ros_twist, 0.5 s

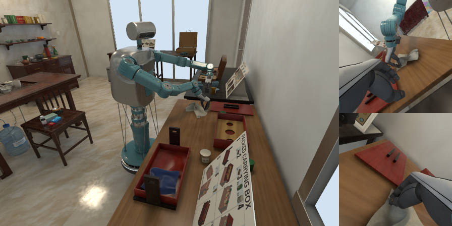R 598 19 15, 0 1 -100, 98 -18 0, 0, tips 13 39 125, 18 51 126, 3 49 125. L 597 211 96, 1 -17 -98, -4 98 -17, 31, tips 15 -24 125, 21 -70 126, 4 -69 125. Base. Camera 662 -1300 664, -24 85 -47, 97 26 -3

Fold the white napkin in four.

right_twist: {linear: {x: 0.000, y: 0.001, z: 0.061}, angular: {x: 0.00, y: 0.00, z: 0.00}}
right_gripper: {position: 0.000}
right_thumb: {thumb_x: 0.000, thumb_y: 0.000, thumb_z: 0.000}
right_index: {index_x: 0.000, index_y: 0.000, index_z: 0.000}
right_middle: {middle_x: 0.000, middle_y: 0.000, middle_z: 0.000}
left_twist: {linear: {x: 0.000, y: 0.000, z: 0.000}, angular: {x: 0.00, y: 0.00, z: 0.00}}
left_gripper: {position: 0.031}
left_thumb: {thumb_x: 0.000, thumb_y: 0.000, thumb_z: 0.000}
left_index: {index_x: 0.000, index_y: 0.000, index_z: 0.000}
left_middle: {middle_x: 0.000, middle_y: 0.000, middle_z: 0.000}
cmd_vel: {linear: {x: 0.000, y: 0.000}, angular: {z: 0.000}}
